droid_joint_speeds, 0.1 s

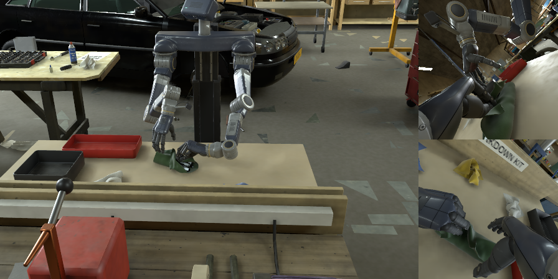R joints 10 44 -33 89 4 -108 46, 548 -142 920, -15 7 -99, 90 -41 -16, 93, tips 15 -7 124, 21 100 125, 4 101 125, -13 102 121, -27 97 106. L joints -5 65 -48 4 131 -86 -122, 586 -79 871, 0 -72 -69, 21 67 -71, 0, tips 13 -41 125, 25 -46 124, 6 -52 126, -10 -43 56, -22 -42 51. Torso joints 562. Base. Camera 2239 151 1744, -90 -5 -43, -6 100 -1

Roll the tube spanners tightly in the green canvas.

[0.02, -0.07, -0.02, 0.00, -0.03, 0.07, 0.00, 0.04, 0.000, 0.000, 0.000, 0.000, 0.000, 0.000, 0.000, 0.000, 0.000, 0.000, 0.000, 0.000, 0.000, 0.000, 0.000, -0.01, 0.00, 0.00, -0.01, 0.00, 0.00, 0.00, 1.00, 0.000, 0.000, 0.000, 0.000, 0.000, 0.000, 0.000, 0.000, 0.000, 0.000, 0.000, 0.000, 0.000, 0.000, 0.000, 0.000, 0.000, 0.000, 0.00]
